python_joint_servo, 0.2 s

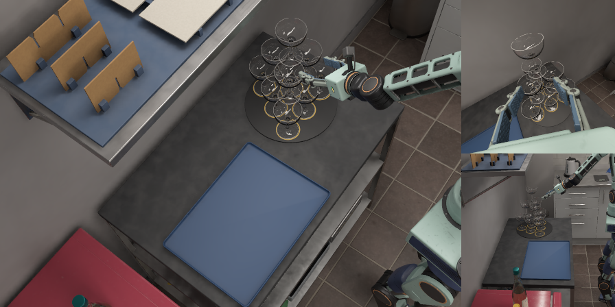R joints 67 15 85 132 71 -33 115, 576 22 331, 82 -14 -56, -17 -98 0, 76. Torso joints 433. Camera -47 771 1623, 41 -26 -88, -67 -73 -9
arm.servo_j([1.168, 0.264, 1.482, 2.302, 1.233, -0.583, 2.011])
arm.gripper.move(0.076)
torso.move(0.433)

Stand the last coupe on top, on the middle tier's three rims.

arm.servo_j([1.255, 0.205, 1.556, 2.319, 1.270, -0.535, 2.012])
arm.gripper.move(0.085)
